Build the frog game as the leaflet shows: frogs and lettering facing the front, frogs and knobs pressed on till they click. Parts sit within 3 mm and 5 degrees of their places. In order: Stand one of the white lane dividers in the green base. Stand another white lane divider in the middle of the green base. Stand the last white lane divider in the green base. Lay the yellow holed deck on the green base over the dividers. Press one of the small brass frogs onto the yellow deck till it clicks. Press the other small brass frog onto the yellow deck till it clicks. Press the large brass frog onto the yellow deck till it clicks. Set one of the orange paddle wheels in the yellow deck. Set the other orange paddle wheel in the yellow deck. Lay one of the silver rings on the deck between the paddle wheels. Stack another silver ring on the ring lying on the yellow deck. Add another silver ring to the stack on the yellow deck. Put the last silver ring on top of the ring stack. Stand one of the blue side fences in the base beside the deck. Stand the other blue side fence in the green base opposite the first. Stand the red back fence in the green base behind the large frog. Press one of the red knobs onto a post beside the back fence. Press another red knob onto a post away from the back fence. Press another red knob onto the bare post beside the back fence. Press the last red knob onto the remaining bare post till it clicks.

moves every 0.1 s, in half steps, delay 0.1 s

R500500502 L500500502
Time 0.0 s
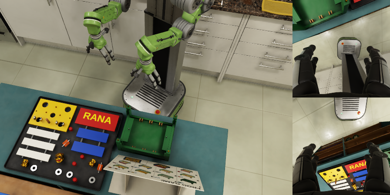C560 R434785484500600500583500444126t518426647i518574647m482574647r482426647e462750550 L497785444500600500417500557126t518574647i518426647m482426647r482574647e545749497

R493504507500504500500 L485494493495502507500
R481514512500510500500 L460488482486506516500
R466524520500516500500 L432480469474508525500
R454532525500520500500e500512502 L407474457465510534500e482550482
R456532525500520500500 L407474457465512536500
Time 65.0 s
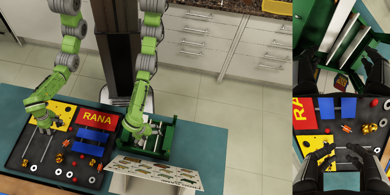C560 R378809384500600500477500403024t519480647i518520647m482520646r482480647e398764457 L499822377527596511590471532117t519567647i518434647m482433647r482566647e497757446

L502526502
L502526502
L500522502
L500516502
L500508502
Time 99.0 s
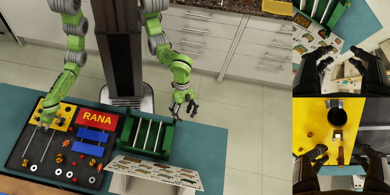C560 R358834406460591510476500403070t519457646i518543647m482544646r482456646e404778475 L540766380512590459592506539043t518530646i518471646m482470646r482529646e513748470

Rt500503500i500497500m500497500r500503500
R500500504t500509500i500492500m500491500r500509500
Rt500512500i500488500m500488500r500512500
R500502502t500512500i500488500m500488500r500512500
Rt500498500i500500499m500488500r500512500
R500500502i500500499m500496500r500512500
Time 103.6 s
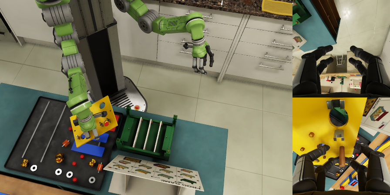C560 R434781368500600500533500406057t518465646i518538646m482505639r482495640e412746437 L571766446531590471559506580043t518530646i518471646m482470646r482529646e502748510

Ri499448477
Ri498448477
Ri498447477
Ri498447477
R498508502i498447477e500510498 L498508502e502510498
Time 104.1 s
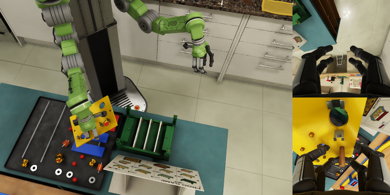C560 R434781368500600500533500406057t518465646i518538646m482505639r482495640e412746437 L570766446531590471559506580043t518530646i518471646m482470646r482529646e502748510

R498524502i498448477e500526498 L498526502e502528498
R498540502i498448477e502540498 L498542502e500542500
R500546502i498447477e502546498 L500546502e500546500
R500542502i498447477e502544498 L500544502e502544498
R500532502i498447477e502534498 L500534502e502538498
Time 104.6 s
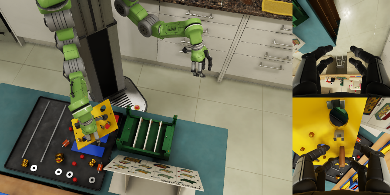C560 R434791368500600500533500406057t518465646i518538646m482505639r482495640e412757437 L570777446531590471559506580043t518530646i518471646m482470646r482529646e502759510

R498514502i498448477 L498516502e504522498
Ri498448477 Le504506498
Ri498448477
Ri498447477
Ri498447477
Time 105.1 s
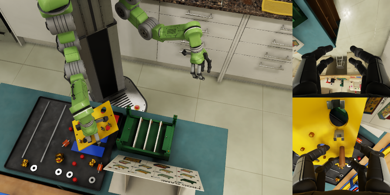C560 R434793368500600500533500406057t518465646i518538646m482505639r482495640e412759437 L570779446531590471559506580043t518530646i518471646m482470646r482529646e502761510

R500498502i498447477 L500498502
R509486505498492500500i498448477
R519472510496480500500i498448477
R540474520492458499500i497447477
R559484528488438499500i497447477e513506529
R572492533484426500500i497447477e514510535
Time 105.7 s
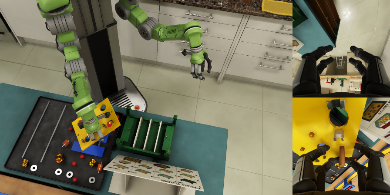C560 R440789371501600495553495415057t518465646i518538646m482505639r482495640e414758441 L570779446531590471559506581043t518530646i518471646m482470646r482529646e502761510

R574492533484422498500i497448477
R574494533484422498500i497448477
R574494533484422500500i497448477
R574494533484422500500i497447477
R574494533484422498500i497447477
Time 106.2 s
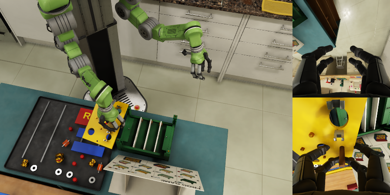C560 R461788378510598483595486474057t518465646i518538646m482505639r482495640e418762448 L570779446531590471559506580043t518530646i518471646m482470646r482529646e502761510

R574494533484422498500i497448477
R574494533484422498500i497448477
R574496531484422498500i497448477
R572500531484424498500i497447477
R572508531484422498500i497447477
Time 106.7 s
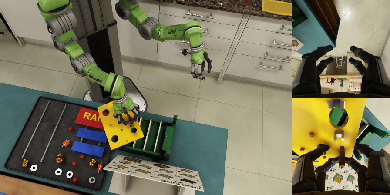C560 R482787386525595480588486546057t518465646i518538646m482505639r482495640e421764451 L571779447531590471559506580043t518530646i518471646m482470646r482529646e502761510

R572520531482422498500i497447477e516506502
R571540529482424498500i497448477e513508505
R569564529484426498500i497448477
R555586523488442497500i497447477
R534600515492462499500i496448477
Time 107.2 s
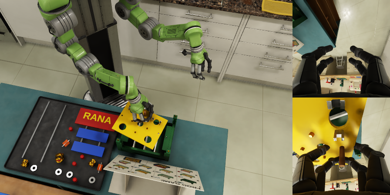C560 R502798394538592489536497593057t518465646i518538646m482505639r482495640e425768451 L571779447531590471559506580043t518530646i518471646m482470646r482529646e502761510

R515592509496480498500t501538486i496447477
R502572504498492498500i496447477
R496542500i496447477 L496498502
R496518500i496447477
R496506500t499538486i496447477
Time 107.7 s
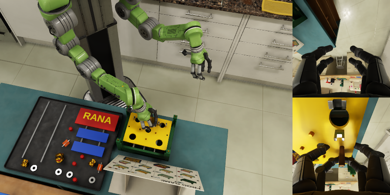C560 R506817396540591492523499597057t520465646i518538646m482505639r482495640e424773452 L570779447531590471559506580043t518530646i518471646m482470646r482529646e502761510

R498504500i496447477
Ri497447477
R498498500498500500500i497447477
Ri497447477
Ri497447477
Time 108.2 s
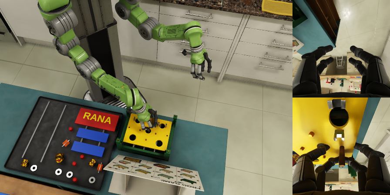C560 R506818395540591491523500597057t519465646i518538646m482505639r482495640e424773453 L571779447531590471559506580043t518530646i518471646m482470646r482529646e502761510

Ri497447477
Ri497447477
Ri497447477
Ri497447477
Ri497447477
Ri497447477
Ri497447477
Ri497447477
Ri497447477
Ri497447477
Ri497447477
Ri497447477
Ri497447477
Ri497447477
Ri497447477
Ri497447477
R496498502498500500500i497447477
R494500503496500500500i497447477
R494502501494500499500i497447477
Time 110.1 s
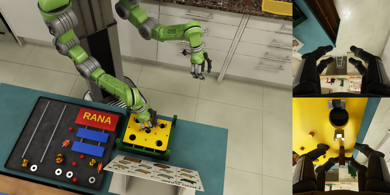C560 R505819396540591490523501597057t519465646i518538646m482505639r482495640e423774453 L571779447531590471559506580043t518530646i518471646m482470646r482529646e502761510

R496506500i497447477
R496510500i497447477
R498510500i497447477
R498508500i497447477
R498504502i497447477
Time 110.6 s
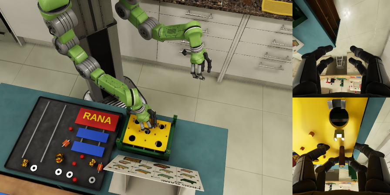C560 R505821395540591488523502597057t519465646i518538646m482505639r482495640e423775454 L571779447531590471559506580043t518530646i518471646m482470646r482529646e502761510

Ri497447477
Ri497447477
Ri497447477
R498500500t500524494i498465490m500486493r500513493
R498504500t500504500i500494500m500497499r500503499
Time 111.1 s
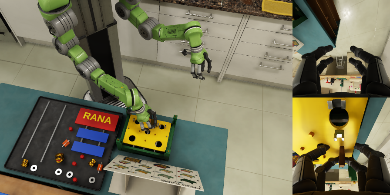C560 R505822395540591488523502597057t519465646i518538646m482505640r482495640e422775454 L570779447531590470559506580043t518530646i518471646m482470646r482529646e502761510

R498508502t500499500i500501500m500501500r500499500
Rt500499500i500501500m500501500r500499500
R498500500t500499500i500501500m500501500r500499500
R498498500t500498500i500502500m500502500r500498500
R496486500t500493500i500507500m500513503r500487503
R496460500500502500500t500490500i500511500m500526505r500475505
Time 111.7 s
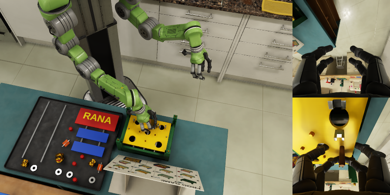C560 R505823395540591488523502597064t519461647i518541646m482508641r482492641e422775454 L570779447531590470559506580043t518530646i518471646m482470646r482529646e502761510

R496450500t500494500i500507500m500529505r500471505
R496468500t500499500i500502500m500522503r500478503
Rt500503500i500497500m500513501r500487501
Rt500504500i500495500
R500498500i500495500r500497500
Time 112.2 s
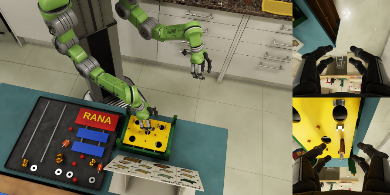C560 R504815395540591488524502597076t519456647i518548647m482539646r482461646e423773454 L570779447531590470559506580043t518530646i518471646m482470646r482529646e502761510

R491480495502506500500t500504500m500497500r500502500
R472438485506520501500t500505500i500495500
R447414469512538503500i500495500m500497500
R421428452519558506500i500495500
R403456440523572508500i500498500m500498500r500502500
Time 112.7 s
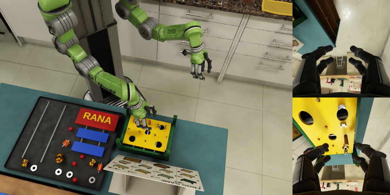C560 R497803390537592486543497590063t519462647i518541647m482538646r482462646e422769451 L571779447531590470559506580043t518530646i518471646m482470646r482529646e502761510

R395480432525578507500t500506499i500493499m500492499r500509499e487476473 Le502502498
R390494429525580507500t500501500i500498500m500500501r500501500e487476467 Le502504498
R390500431525580507500m500502500
R392500431525580507500
R390500431525580509500m500502500
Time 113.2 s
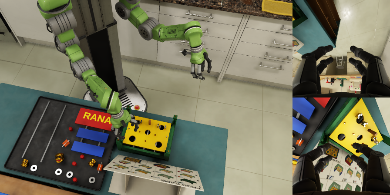C560 R468799372521597487591485538057t519464647i518537646m482536647r482464646e418764442 L570779447531590470559506580043t518530646i518471646m482470646r482529646e502762510

R392500431525580509500r500499500
R392500431525580507500
R392506431523580508500
R393520433523578508500
R403542440521570508500
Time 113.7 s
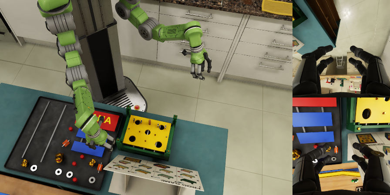C560 R439801354509600500592491462058t519463647i518537647m482538647r482463646e413757424 L570779447531590470559506580043t518530646i518471646m482470646r482529646e502762510

R427574453515552507500
R453590471508534503500
R477580488502518502500
R494556499
R502530504
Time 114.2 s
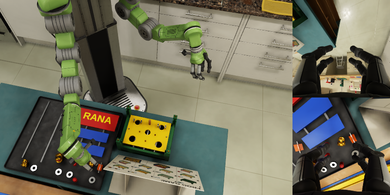C560 R424820345507599509573501431058t519463647i518537647m482538647r482463646e409762416 L570779446531590471559506580043t518530646i518471646m482470646r482529646e502762510

R503512506
hold
R500500502
hold
hold
R500498502
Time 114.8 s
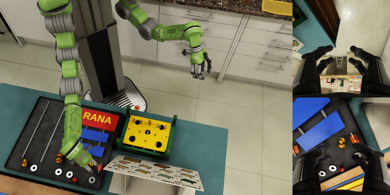C560 R425823345507599508573500432058t519463647i518537647m482538647r482463646e409763417 L570779446531590471559506580043t518530646i518471646m482470646r482529646e502762510

hold
R500508502t500505500i500496500m500496500r500504500
R502530502t500510500i500490500m500490500r500510500
R502544500t500512500i500488500m500488500r500512500
R500542500t500512500i500488500m500488500r500512500
R498530502t500512500i500488500m500488500r500512500
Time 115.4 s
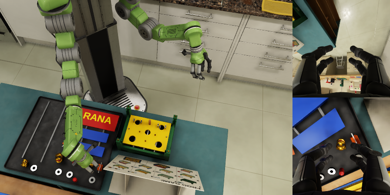C560 R425830345507599508573500432038t519474647i518528647m482528647r482472646e409765416 L570779447531590471559506580043t518530646i518471646m482470646r482529646e502762510

R498516504t500512500i500488500m500488500r500512500
Rt500511500i500488500m500488500r500512500
R500500502t500503498i500495498m500495498r500504498
R500504504t500514492i500477488m500481490r500518490
Rt500526484i500462476m500468479r500531479
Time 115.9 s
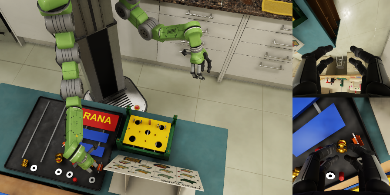C560 R425833345507599508573500432019t519484647i518519647m482513646r482487645e409766416 L570779447531590470559506580043t518530646i518471646m482470646r482529646e502762510

R500502502t500534479i500454468m500462472r500538472
Rt500534479i500454467m500468476r500532476
R500488502
R500460502t499532480r500531477
R509428505
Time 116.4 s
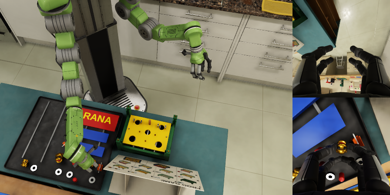C560 R425832345507599508573500432014t519487645i518517645m482505640r482496640e409765417 L570779446531590471559506580043t518530646i518471646m482470646r482529646e502762510

R525400511500496500500
R548390521500492500500
R574400531500486500500
R597418540502482500500
R611438547502480500500
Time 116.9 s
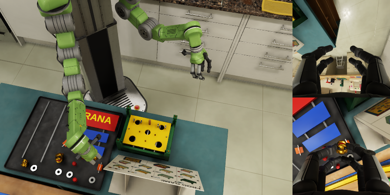C560 R437807350507599507578499437014t518487644i518517645m482505640r482496640e416758419 L570779447531590471559506581043t518530646i518471646m482470646r482529646e502762510

R618450548502480500500
R620456548502478500500
R620458548500478500500
R618458550500478500500t501529483i500455469m500469478r500530479
R618460550502478500500t501524488i500462477m500476485r500524486
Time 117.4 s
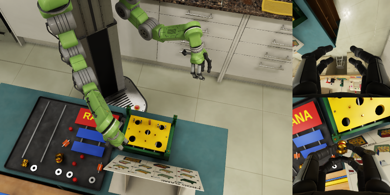C560 R469795362504599509589500454014t518487644i518517645m482505640r482496640e432750422 L570779446531590471559506581043t518530646i518471646m482470646r482529646e502762510

R618466550502478498500t500518492i499469484m500483491r500516492
R618484550500478498500t500515494i499473487m500487494r500513494
R614516549500480498500t500520490i499467482m500482489r500518489
R597550540500482498500t500524487i499463478m500477485r500523485
R565584527500488498500t500528484i499459473m500473481r500527481
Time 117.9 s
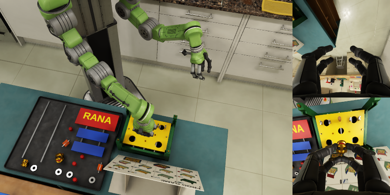C560 R501793374502599511596501472015t519486645i518517645m482505641r482495641e449747423 L571779447531590471559506581043t518530646i518471646m482470646r482529646e502762510

R536598516500494498500t500530482i499456469m500469478r500530478
R513588507t500531480i499454466m500468475r500532476
R500562502498500496500t500531481
R494534501m500468476
R494514501t500529483i499455468m500469477r500530478
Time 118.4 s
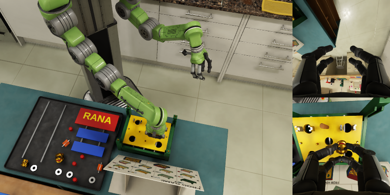C560 R509813377502599511597501477013t519487644i518517645m482505641r482496640e452754425 L571779447531590471559506580043t518530646i518471646m482470646r482529646e502762510

Rt500524488i499461476m500476484r500524485
R496502500t500518492i499469483m500483490r500516491
Rt500511496i499477490m500491496r500508497
Rt500512495i499477489r500509496
Ri499477489
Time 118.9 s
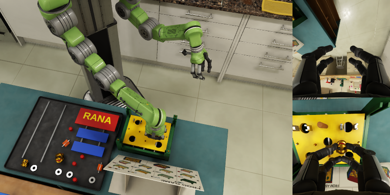C560 R508815377502599510597500477015t519486645i518517645m482506642r482495641e451755425 L571779447531590470559506580043t518530646i518471646m482470646r482529646e502762510

hold
hold
hold
R496498502
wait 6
R496500502496496500500
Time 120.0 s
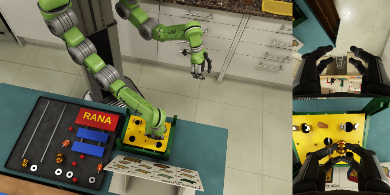C560 R508815377502599510597500477015t519486645i518517645m482506642r482495642e451755425 L571779447531590470559506580043t518530646i518471646m482470646r482529646e502762510

R495502507494492499500
R495508507494494499500
R494516505
R496520500
R494524499
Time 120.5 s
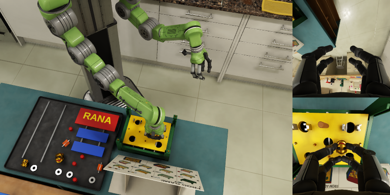C560 R508817378503600507598499480015t519486645i518517645m482506642r482495642e450758427 L570779447531590470559506580043t518530646i518471646m482470646r482529646e502762510

R492524499
R488532501t499517493i499473487m500485492r500514492
R490532501t499522489i500468483m500480488r500519488
R490530499t499525487i500464480m500476485r500523485
Rt499527485i500460476m500472481r500527482
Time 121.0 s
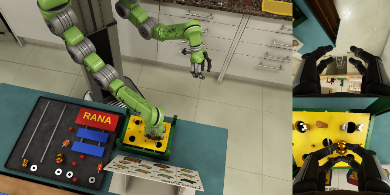C560 R508819378504600507598498480014t519486644i518517644m482505641r482495641e450758426 L570778447531590470559506580043t518530646i518471646m482470646r482529646e502762510

Rt499530482i500456471m500469477r500530478
R490528501t499531481i500454469m500468475r500532476
R492518501
R496506500
R496498500
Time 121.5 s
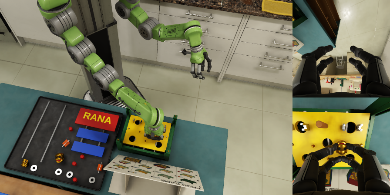C560 R508819378504600507598498480013t519487644i518517644m482505641r482496641e450758427 L571779447531590470559506580043t518530646i518471646m482470646r482529646e502762510

R498490500
hold
R498490502
hold
hold
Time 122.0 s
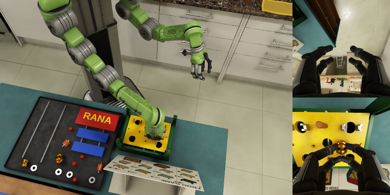C560 R508818378503600507598498480013t519487644i518516645m482505641r482496641e450758427 L571779447531590471559506580043t518530646i518471646m482470646r482529646e502762510

R496498500
hold
Rt500517492i500474488m500482490r500518490
Rt500499500i500499500m500499500r500501500
R498496502i500501500m500501500r500499500
R498494502t500499500i500501500m500501500r500499500
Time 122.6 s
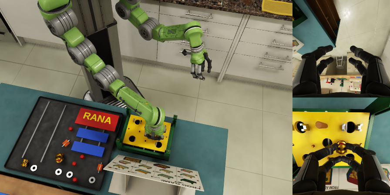C560 R508818378503600507598499480016t519485645i518517645m482506642r482494642e450758427 L571779447531590471559506580043t518530646i518471646m482470646r482529646e502762510

R498492502t500500499i500502499m500501499r500499499
R496492502t500499499i500502499m500502499r500498499
R496478502t500491500i500510500m500514502r500486502
R496456500t500481501i500518501m500522504r500478504
R484430498t500479501i500519501m500525504r500475504
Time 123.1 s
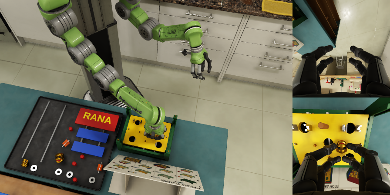C560 R508814378503600507598499480030t519478645i518524645m482514643r482487642e450757427 L571779447531590471559506580043t518530646i518471646m482470646r482529646e502762510

R461410494500502500500t500488501i500511501m500518503r500481503
R430418487i500503501m500511502
R399446480502502500500m500505501r500494501
R379480476502502502500i500499500
R373502475500504502500
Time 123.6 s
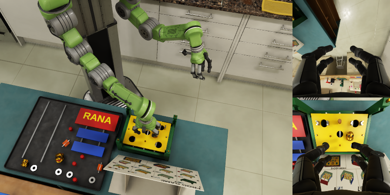C560 R491796374504600506598498479059t519462646i518538647m482536647r482464646e439756427 L571779447531590470559506580043t518530646i518471646m482470646r482529646e502762510

R373516475
R373520475502502502500
R373522475502502502500
R373522475500504504500
R373520475
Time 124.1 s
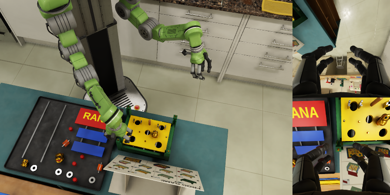C560 R458800368504600506597498476059t519462646i518537647m482537647r482463647e421761430 L570779447531590470559506580043t518530646i518471646m482470646r482529646e502762510

R373520475500502502500
R375520477500502502500
R375520477500504502500
R375520475
R375520475498502502500
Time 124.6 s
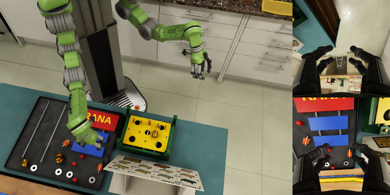C560 R424806361503600506596499473059t519462646i518537647m482537647r482463647e408763430 L570779447531590470559506580043t518530646i518471646m482470646r482529646e502762510

R377518477498502502500
R377518477498504502500
R377518477
R377518477500502502500
R377518477498504502500
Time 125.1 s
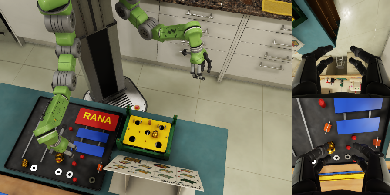C560 R391811354503600506596499471059t519462646i518537647m482537647r482463647e395764425 L570779447531590470559506580043t518530646i518471646m482470646r482529646e502762510

R377518477498504502500
R377518475
R377518475498502502500
R385516476498504502500
R393514479
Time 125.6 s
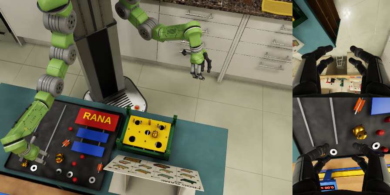C560 R357817347503600506595499469059t519462646i518537647m482537647r482463647e380759415 L570779446531590470559506580043t518530646i518471646m482470646r482529646e502762510

R412514483
R436518488496502502500
R465516494
R488510497
R498504500
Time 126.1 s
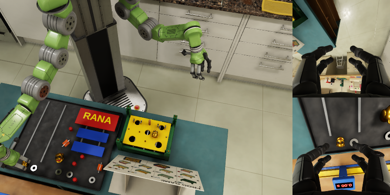C560 R339822344502600505594500467059t519462646i518537647m482537647r482463647e371753410 L570779446531590471559506580043t518530646i518471646m482470646r482529646e502762510

R502502502
R502500502
R502500502500500500500
hold
hold
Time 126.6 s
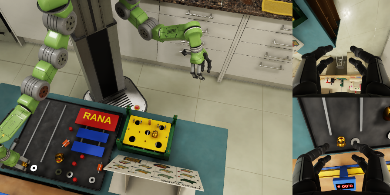C560 R339823344502600505594500467059t519462646i518537647m482537647r482463647e371753410 L570779446531590471559506580043t518530646i518471646m482470646r482529646e502762510

hold
hold
hold
R502496504
R504496504
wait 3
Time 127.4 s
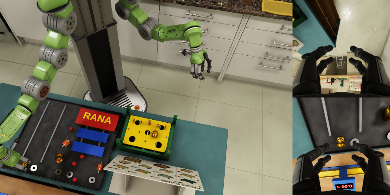C560 R340823344502600505594500467059t519462646i518537647m482537647r482463647e372754410 L570779446531590471559506580043t518530646i518471646m482470646r482529646e502762510

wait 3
R499520506t500505501i500494500m500494500r500506500
R499542508t500511501i500489500m500489500r500511500
R499546506t500512500i500488500m500488499r500512500
R500534504t500512500i500488500m500487500r500512500
R500518504t500513500i500488500m500487500r500512500
